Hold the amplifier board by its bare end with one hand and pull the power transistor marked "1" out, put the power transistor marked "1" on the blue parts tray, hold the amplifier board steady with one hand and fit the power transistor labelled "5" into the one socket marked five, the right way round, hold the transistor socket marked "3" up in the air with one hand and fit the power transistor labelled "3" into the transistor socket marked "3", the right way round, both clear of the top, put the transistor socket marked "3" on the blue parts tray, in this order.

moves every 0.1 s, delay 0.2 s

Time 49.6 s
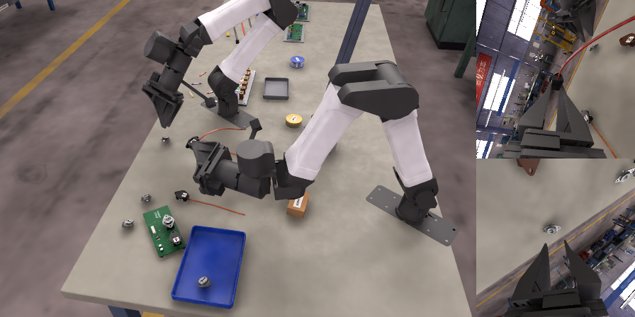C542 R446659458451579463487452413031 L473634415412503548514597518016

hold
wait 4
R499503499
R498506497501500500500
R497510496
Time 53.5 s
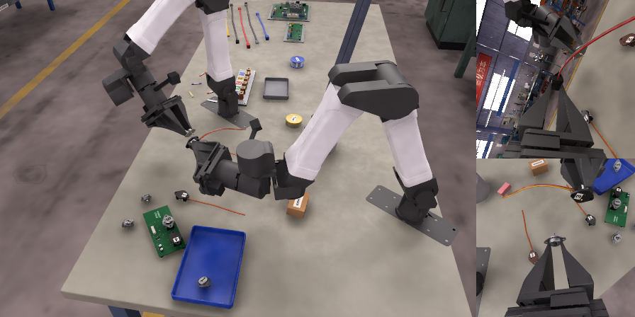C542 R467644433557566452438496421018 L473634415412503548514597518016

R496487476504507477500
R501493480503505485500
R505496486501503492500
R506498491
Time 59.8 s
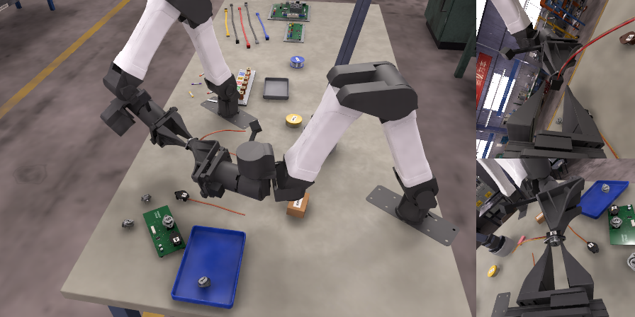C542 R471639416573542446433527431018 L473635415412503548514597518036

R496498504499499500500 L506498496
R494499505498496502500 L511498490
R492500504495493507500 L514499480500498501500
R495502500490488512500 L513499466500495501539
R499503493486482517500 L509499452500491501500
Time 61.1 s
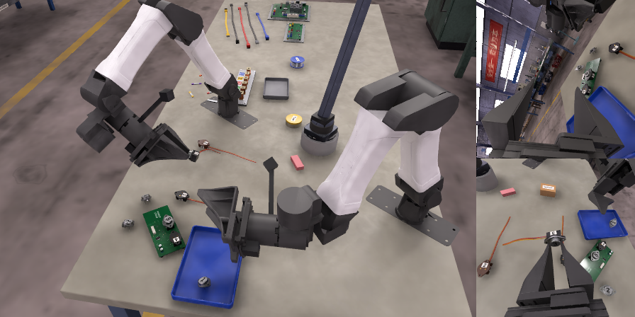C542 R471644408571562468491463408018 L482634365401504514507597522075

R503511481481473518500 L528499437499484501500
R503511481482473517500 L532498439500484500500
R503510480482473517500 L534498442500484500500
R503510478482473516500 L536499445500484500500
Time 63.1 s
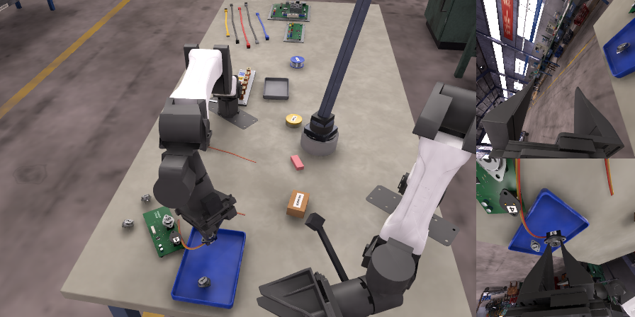C542 R485656360531591471573497568018 L506634321404503472497597522075

R501517498
R500512499
R500506500500500500513
R499503501
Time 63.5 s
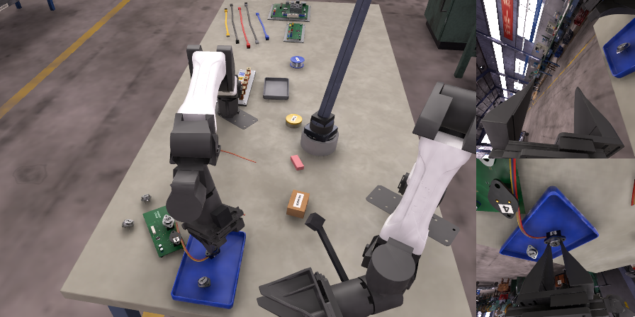C542 R486663358530590470571501571018 L506634321404503472497597522075

hold
hold
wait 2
R499498503
R497492504
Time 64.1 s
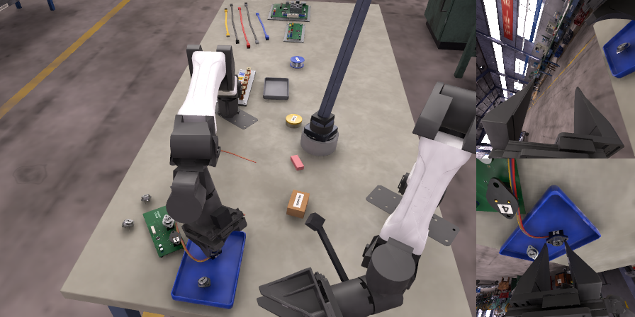C542 R485663358530590469571501571031 L506634321404503472497597522075

R492482507501502500500
R484472508501506500540
R472466512502512501540
R462464516503517501533
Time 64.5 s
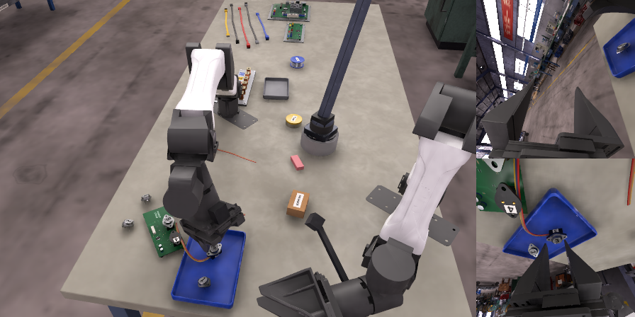C542 R482657360529591469573500569043 L506634321404503472497597522075

R457464520503520501500
R457465522503521500500
R465472520502518500500
R476479516501513500500
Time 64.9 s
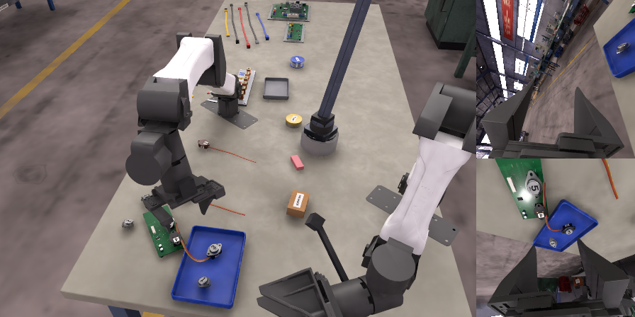C542 R468645367521592467587498550075 L506634321404503472497597522075

R487489509501507501500
hold
R499498501500501500500
hold
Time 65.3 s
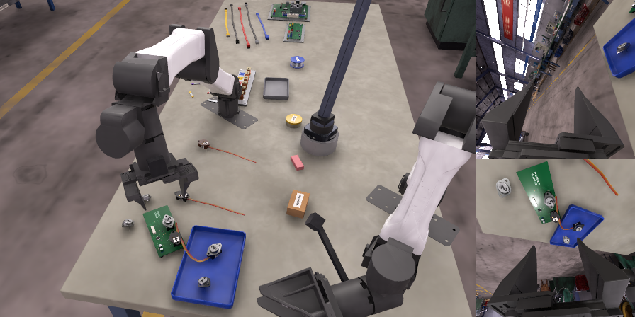C542 R461639371516593466592498539075 L506634321404503472497597522075

hold
R500499500
hold
hold
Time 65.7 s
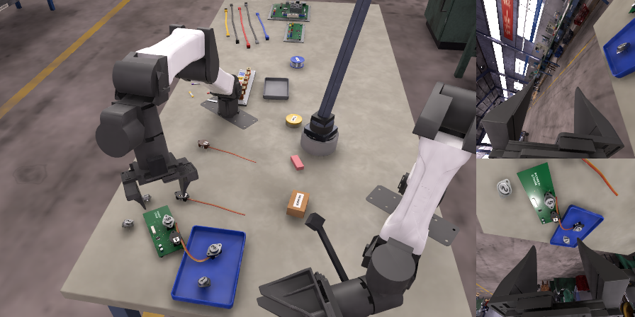C542 R461639371516593466592498539075 L506634321404503472497597522075

hold
hold
hold
hold
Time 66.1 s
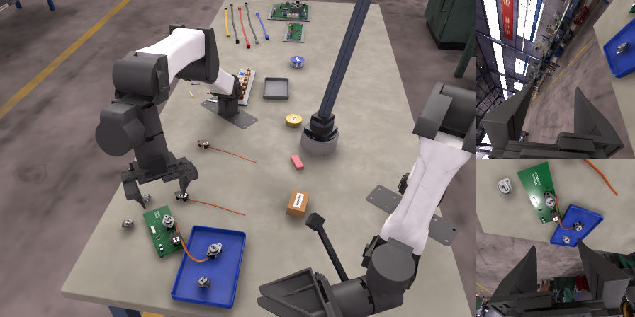C542 R461639371516593466592498539075 L506634321404503472497597522075

hold
hold
hold
hold
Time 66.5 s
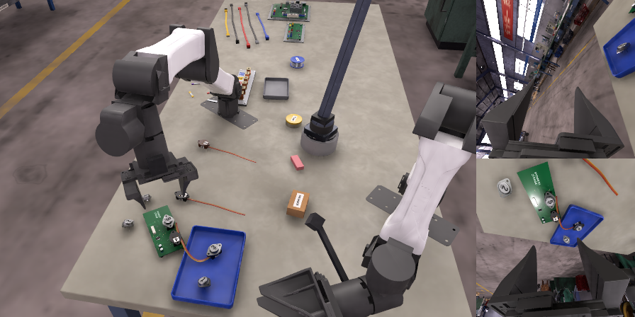C542 R461639371516593466592498539075 L506634321404503472497597522075

done
